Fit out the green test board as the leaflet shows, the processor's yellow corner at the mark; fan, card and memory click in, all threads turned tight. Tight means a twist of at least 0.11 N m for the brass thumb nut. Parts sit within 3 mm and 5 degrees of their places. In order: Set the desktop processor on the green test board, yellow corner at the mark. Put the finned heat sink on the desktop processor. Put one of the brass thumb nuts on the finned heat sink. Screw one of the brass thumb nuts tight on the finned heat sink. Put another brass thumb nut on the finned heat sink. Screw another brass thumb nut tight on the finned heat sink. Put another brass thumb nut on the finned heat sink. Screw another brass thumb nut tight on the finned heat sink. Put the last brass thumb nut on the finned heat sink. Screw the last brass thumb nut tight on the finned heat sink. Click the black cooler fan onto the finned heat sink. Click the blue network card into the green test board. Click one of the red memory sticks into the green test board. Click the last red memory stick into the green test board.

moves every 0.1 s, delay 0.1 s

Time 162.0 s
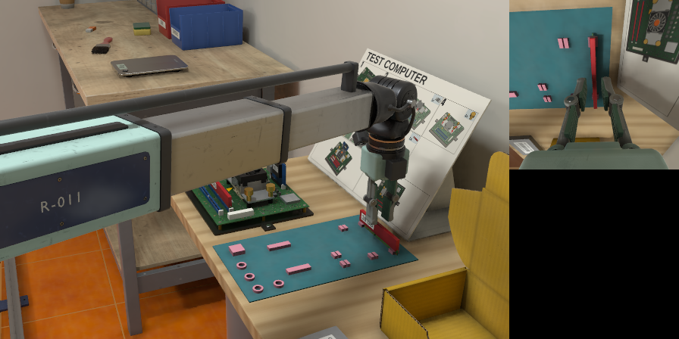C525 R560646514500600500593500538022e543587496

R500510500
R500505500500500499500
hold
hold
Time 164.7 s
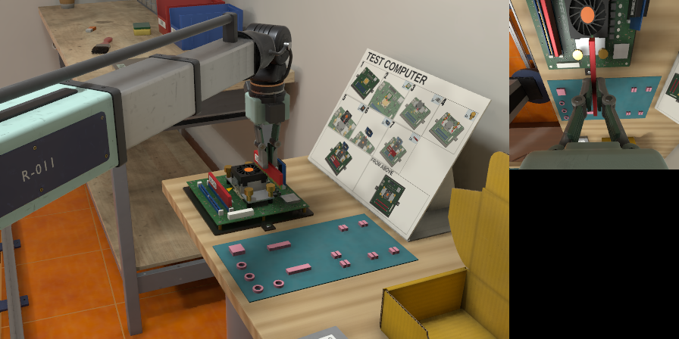C525 R501626537501600500593499538006e490569515

R434511526
R444517521
R458522516
R475526510
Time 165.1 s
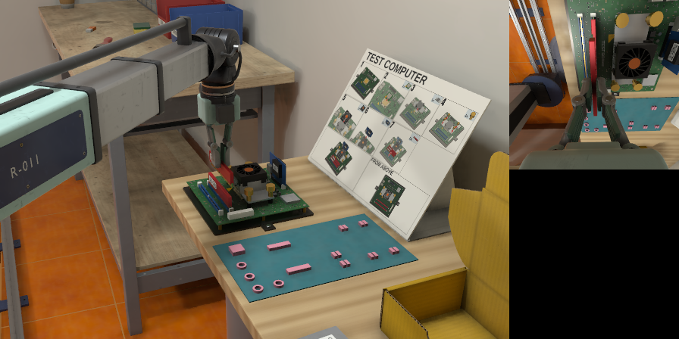C525 R482630544500600499593500538006e475572521

R488527505
R496522502
R499515500
R500508500
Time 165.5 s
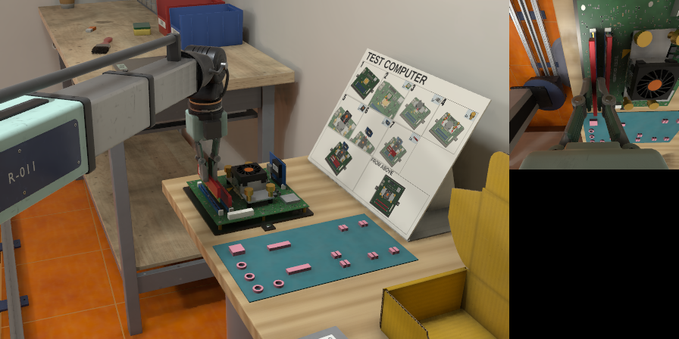C525 R477639546500600499593500538006e469581523

hold
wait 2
R501502500501500500500
R501504500
R501507500
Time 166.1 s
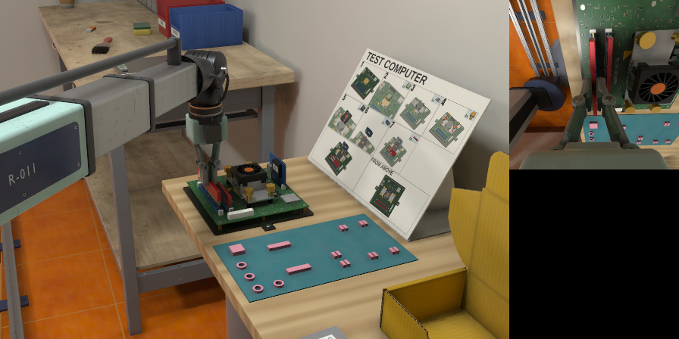C525 R477641546500600500593500538006e469582523

R500508500
R500511500
R500512500
R500513500
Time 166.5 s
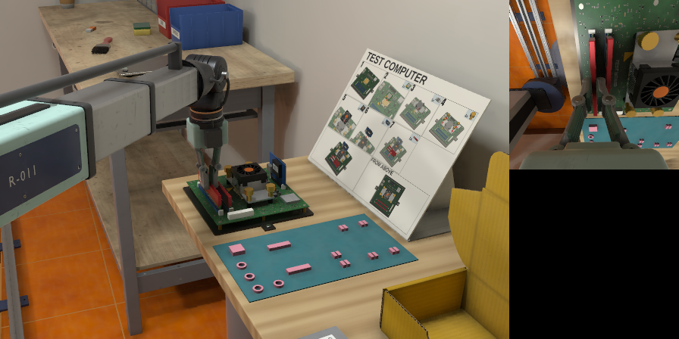C525 R477643546500600500593500538006e469583523

R500513500
R500512500
R500509500
R500505500
